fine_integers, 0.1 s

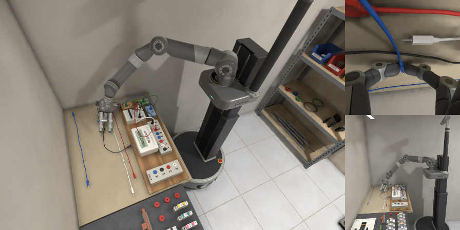R 791 -224 868, 46 17 -87, -7 99 16, 7, tips 0 -17 157, 30 125 157, 0 13 160, -30 125 157. Base. Camera 774 674 1952, -34 -55 -76, -91 41 11
79088,-22441,86826,-415,26494,2302,650,0,-1678,15745,3034,12482,15687,0,1303,16040,-3034,12465,15688,0,0,0

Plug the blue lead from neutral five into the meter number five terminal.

79067,-22368,86710,-404,26499,2340,479,0,-1651,15798,3034,12379,15790,0,1008,15892,-3034,12377,15777,8,0,4
